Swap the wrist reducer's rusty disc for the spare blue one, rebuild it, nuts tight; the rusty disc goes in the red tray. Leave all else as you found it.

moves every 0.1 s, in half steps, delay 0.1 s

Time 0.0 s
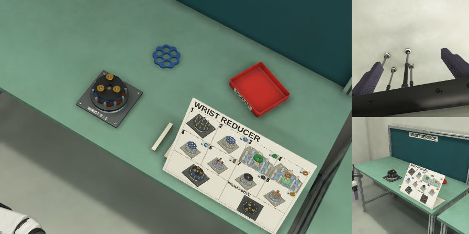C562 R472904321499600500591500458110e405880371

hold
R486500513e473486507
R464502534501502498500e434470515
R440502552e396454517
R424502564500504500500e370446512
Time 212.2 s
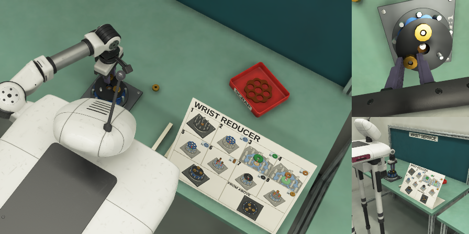C562 R474929513501600499453500412024e407863452

R500500500500604500500
R500500500500612500500e491542510
R500500500500616500500
R500500500500618500500
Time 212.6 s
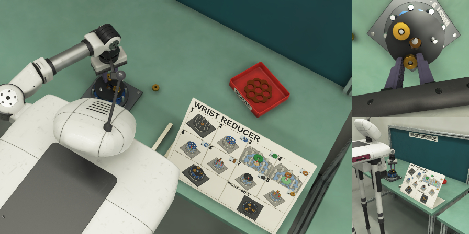C562 R474929513500600499407500464024e406870453

R500500500500618500500
R500500500500618500500
R500500500501620498500
R500500500501620498500
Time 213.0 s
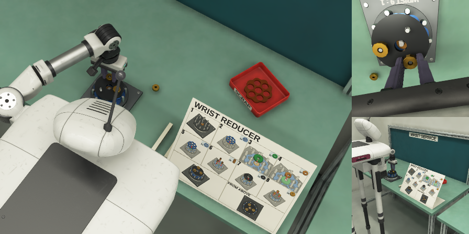C562 R474929513500600499413501549024e405878455

R500500500500618500500
R500500500500618500500
R500500500501618498500e499500498
R500500500501618498500
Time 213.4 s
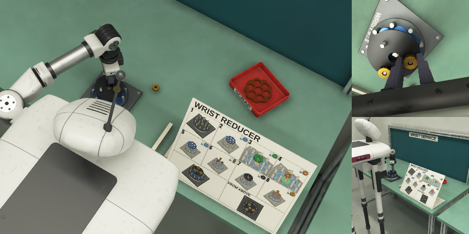C562 R474929513500600499484501599024e405884457

R500500500500618500500
R500500500500618500500e500498500
R500500500500618500500e499484496
R500500500500618500500
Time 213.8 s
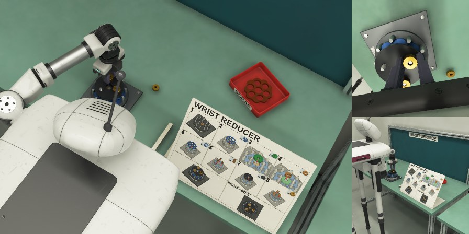C562 R474929513500600499566501575024e405884457

R500500500501618498500
R500500500501618498500e497496495
R500500500500610500500e498480493
R500500500500592500510
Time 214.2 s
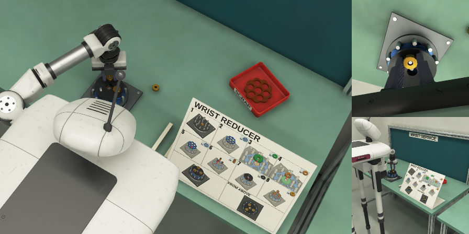C562 R474929513500600499600500496024e405883457

R500500500500556500507
hold
hold
R500500500500494500500
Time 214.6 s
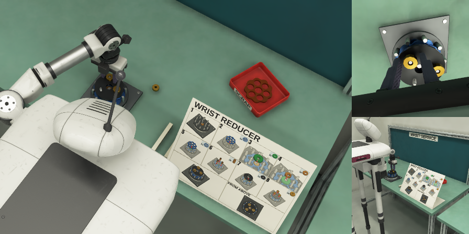C562 R474929513500600499588500453034e405883457

R500500500500460500500
R500500500500422500500
R500500500500398500500
R500500500500388500500
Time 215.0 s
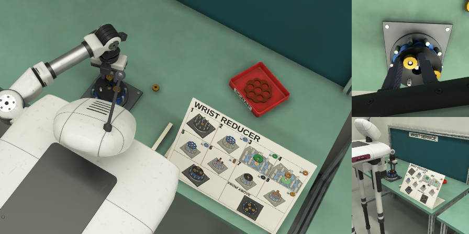C562 R474929513500600499598500481031e405882456

R500500500500384500500
R500500500500382500500
R500500500500382500500
R500500500500382500500
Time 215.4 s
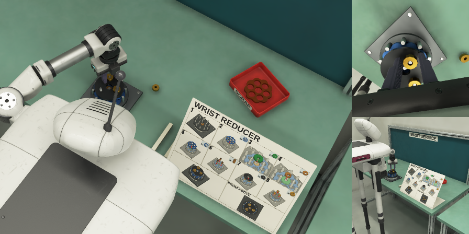C562 R474929513500600499578501562031e405875455

R500500500500382500500
R500500500500382500500
R500498500500382500500
R500500500500382500500e504482495
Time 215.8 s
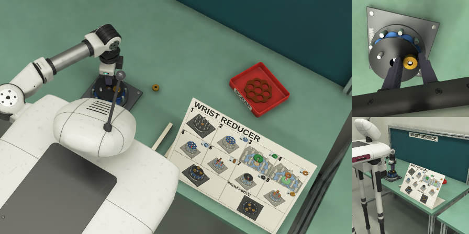C562 R474929513500600499501501600031e406868453

R500500500500382500500e501492496
R500500500500382500500e501492496
R500500500500382500500e498502499
R500500500500382500500
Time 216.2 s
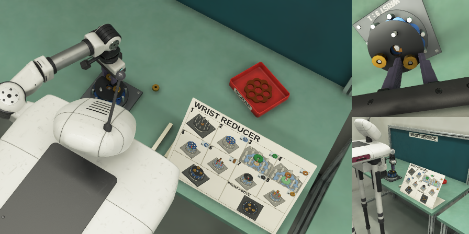C562 R474929513500600499423501564031e407865452

R500500500500382500500e498504499
R500500500500380500500e500502500
R500500500500380500500e499506502
R500500500499384502500e500500500
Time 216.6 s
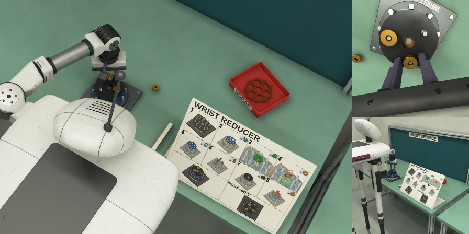C562 R474929513501600499402501480031e407865452

R500500500500392500500e504496501
R500500500500408500469e498508501
R500500500500444500500
R500500500500480500500
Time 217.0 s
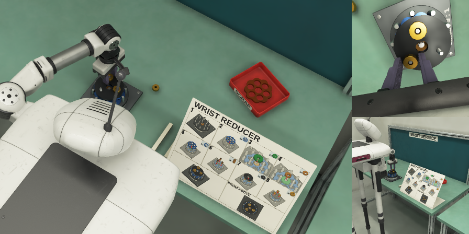C562 R474929513500600499446500416031e407865452

hold
hold
hold
R500500500500538500500e496520505
R500500500500578500500
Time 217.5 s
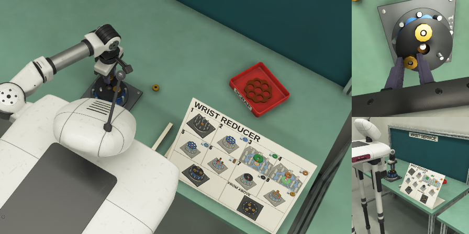C562 R474929513501600499453500411024e407866452

R500500500500600500500
R500500500500608500500
R500500500500612500500
R500500500500614500500
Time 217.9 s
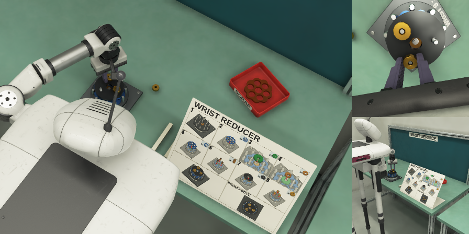C562 R474929513500600499408500461024e405872454

R500500500500614500500
R500500500500612500500
R500500500500612500500
R498500499501614498500
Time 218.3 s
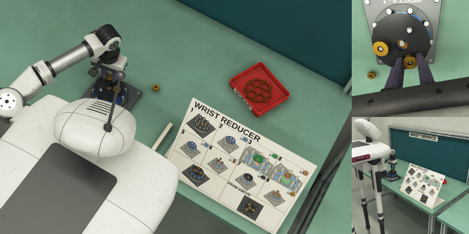C562 R474929513500600499410500544024e405879456

R498500499501614498500
R498500499500614500500e499510502
R500500500500614500500e500496500
R500500500500612500500
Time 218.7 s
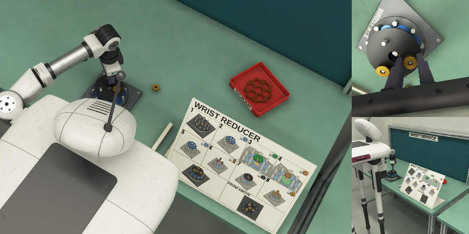C562 R474929513500600499474501597024e405883456

R498500499500612500500
R498500499500614500500e497494495
R498500499500614500500e499486496
R498500499500614500500
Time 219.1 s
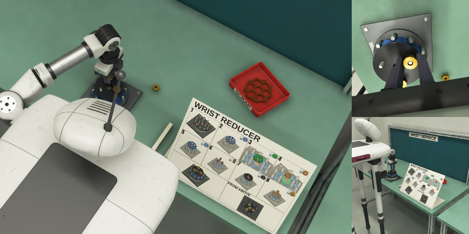C562 R474929513500600499556501583024e405884457

R500500500500614500500e499510502
R500500500500612500500e497490495
R500500500501604498500e499488496
R498500499501590498500
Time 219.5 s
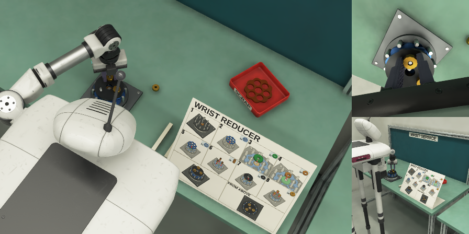C562 R474929513500600499599500514024e405883457

R498500499500556500500
hold
R499500502500504500500
hold
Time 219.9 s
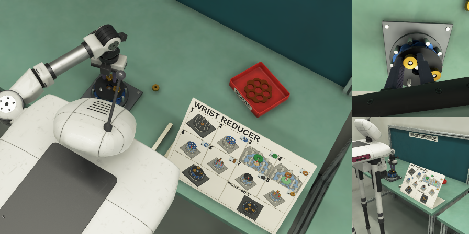C562 R474929513500600499596500472025e404884456

R499500502500502500510
hold
hold
hold
R500500500
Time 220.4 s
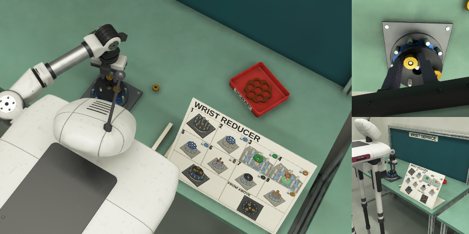C562 R474929513500600499596500471035e405884457

hold
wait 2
R500474500500486500500
R504452499500468500503
R527454501500440500500
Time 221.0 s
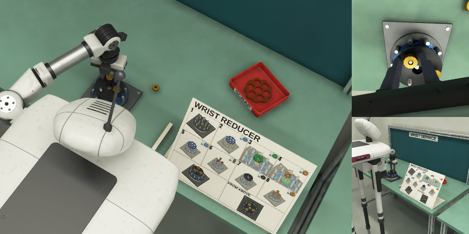C562 R474927513500600499597500475035e405883457

R552470506500414500500
R573486508500400500500
R583498508500398500500
R587504509500398500500
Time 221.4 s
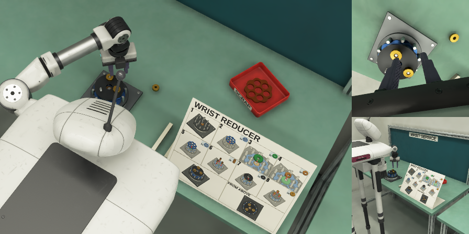C562 R484920514500600499595500532038e410873462

R585508509500398500500
R577514507501398498500e548478542
R569522506501398498500e544500543
R557534505501398498500
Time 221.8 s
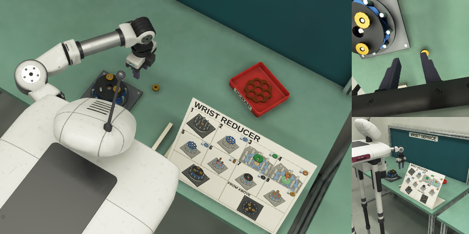C562 R502922515500600499546501589038e422865473

R546544504500398500500
R534554503500398500500e527498522
R524560503501402498500e514532525
R512558501501418498500e505538518
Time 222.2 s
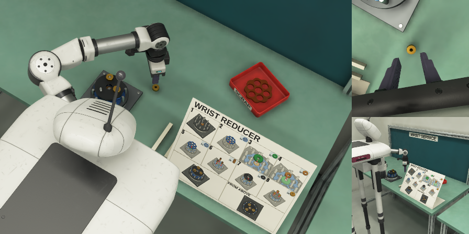C562 R513931516500600499472501596038e430864480

R506548502500438500500
R502526501500466500500
hold
R498500499
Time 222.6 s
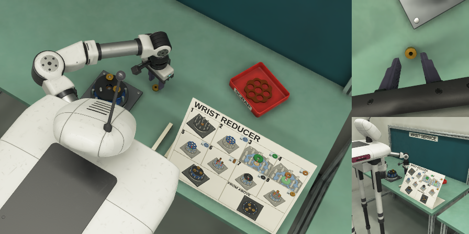C562 R514941516500600499431501573038e431869482

hold
R500502500
R499516502
R499530502
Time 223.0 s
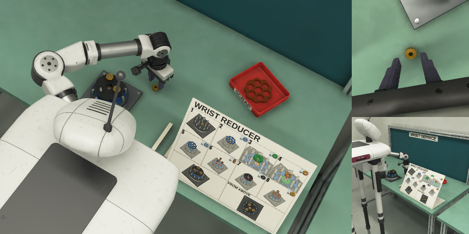C562 R514941516500600499431501573038e431869482

R500534500
R500530500
R500524500
R500516500
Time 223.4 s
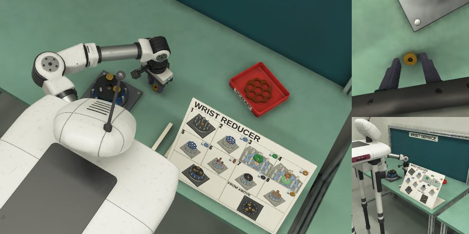C562 R514948517500600499431501573038e431872483

R500508500
hold
hold
R500500500500500500462
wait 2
